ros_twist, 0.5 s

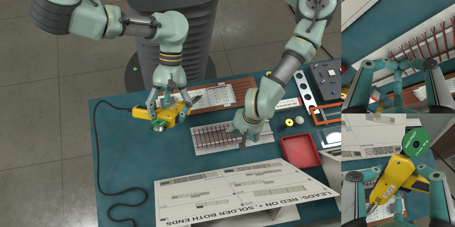R 541 -94 175, 67 -19 -72, -51 -82 -26, 63, tips 0 -42 146, 33 18 146, -34 20 146. L 585 148 12, 0 0 -100, 0 -100 0, 2, tips 0 11 132, 7 -4 133, -7 -4 133. Base. Camera 859 -129 951, -38 5 -92, 18 98 -2

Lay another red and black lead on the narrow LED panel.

right_twist: {linear: {x: 0.000, y: 0.000, z: 0.000}, angular: {x: 0.00, y: 0.00, z: 0.00}}
right_gripper: {position: 0.049}
right_thumb: {thumb_x: 0.000, thumb_y: 0.000, thumb_z: 0.000}
right_index: {index_x: 0.000, index_y: 0.000, index_z: 0.000}
right_middle: {middle_x: 0.000, middle_y: 0.000, middle_z: 0.000}
left_twist: {linear: {x: -0.020, y: -0.006, z: 0.036}, angular: {x: 0.00, y: 0.00, z: -0.32}}
left_gripper: {position: 0.000}
left_thumb: {thumb_x: 0.000, thumb_y: -0.002, thumb_z: -0.001}
left_index: {index_x: -0.004, index_y: 0.002, index_z: -0.002}
left_middle: {middle_x: 0.004, middle_y: 0.002, middle_z: -0.002}
cmd_vel: {linear: {x: 0.000, y: 0.000}, angular: {z: 0.000}}
